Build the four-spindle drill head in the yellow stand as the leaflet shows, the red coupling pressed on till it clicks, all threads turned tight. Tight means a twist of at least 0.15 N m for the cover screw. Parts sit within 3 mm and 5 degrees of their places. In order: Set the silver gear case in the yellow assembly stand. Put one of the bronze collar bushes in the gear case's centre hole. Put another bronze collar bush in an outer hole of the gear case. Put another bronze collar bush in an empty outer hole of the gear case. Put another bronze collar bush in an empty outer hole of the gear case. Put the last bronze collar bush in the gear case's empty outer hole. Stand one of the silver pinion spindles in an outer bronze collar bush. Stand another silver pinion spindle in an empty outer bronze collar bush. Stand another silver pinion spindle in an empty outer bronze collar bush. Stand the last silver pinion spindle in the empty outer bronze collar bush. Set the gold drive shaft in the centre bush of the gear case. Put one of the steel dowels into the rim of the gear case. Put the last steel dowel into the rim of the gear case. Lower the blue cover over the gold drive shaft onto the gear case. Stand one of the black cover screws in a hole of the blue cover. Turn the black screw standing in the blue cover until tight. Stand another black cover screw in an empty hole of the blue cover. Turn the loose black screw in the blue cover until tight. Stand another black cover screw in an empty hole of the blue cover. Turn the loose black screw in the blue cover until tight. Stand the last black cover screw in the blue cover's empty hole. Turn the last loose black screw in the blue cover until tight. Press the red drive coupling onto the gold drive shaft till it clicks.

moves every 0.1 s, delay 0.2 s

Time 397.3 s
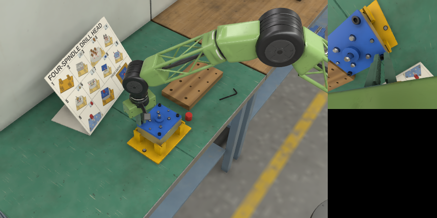C549 R478775470501600500419501442010e578657453

R500498500500539500500
R500498500500539500500
R500498500500539500500
R500498500500539500500
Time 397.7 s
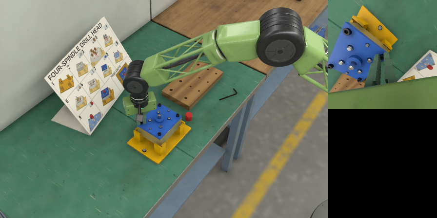C549 R478775470500600500401500485010e578657453

R500498500500539500500
R500498500500539500500
R500498500500540500500
R500498500500540500500
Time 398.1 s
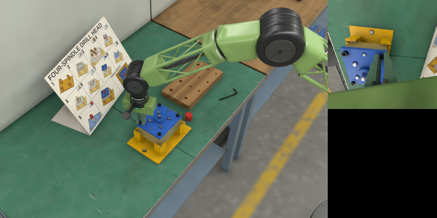C549 R477775470500600500410500544010e578657453

R500498500500539500500
R500498500500539500500
R500498500500539500500
R500498500500539500500
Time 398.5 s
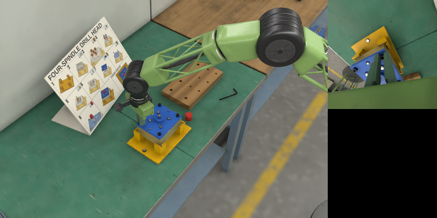C549 R477775470500600500451500587010e578657453

R500498500500539500500
R500498500500539500500
R500498500500539500500
R500498500500540500500
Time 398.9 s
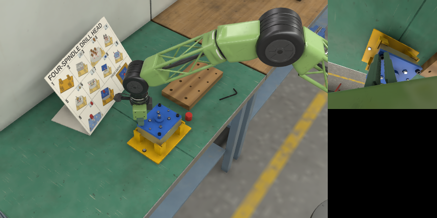C549 R477775470500600500509500600010e578657453

R500498500500540500500
R500498500500539500500
R500498500500539500500
R500498500500539500500
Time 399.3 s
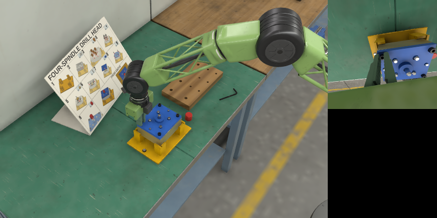C549 R477775470500600500565500576010e578657453

R500498500500539500500
R500498500500539500500
R500498500500539500500
R500498500500539500500
